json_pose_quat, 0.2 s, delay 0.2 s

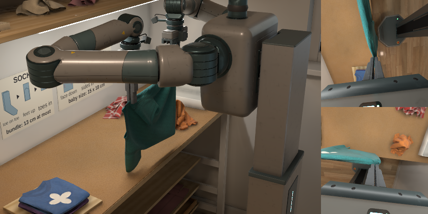R 365 -161 342, -1 0 -100, -1 -100 0, 3. L 364 156 320, 0 0 -100, -100 -1 0, 4. Base. Camera -471 1395 892, 47 -80 -37, -87 -50 -1
{"right": {"position": [0.365, -0.161, 0.342], "rotation": [0.001, 1.000, -0.003, -0.003], "gripper": 0.003}, "left": {"position": [0.364, 0.156, 0.320], "rotation": [0.001, -0.710, 0.704, 0.000], "gripper": 0.004}, "base": [0.000, 0.000, 0.000]}

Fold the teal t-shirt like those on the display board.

{"right": {"position": [0.392, -0.160, 0.328], "rotation": [-0.001, 0.999, -0.003, 0.035], "gripper": 0.006}, "left": {"position": [0.390, 0.156, 0.316], "rotation": [0.026, -0.706, 0.707, -0.024], "gripper": 0.006}}
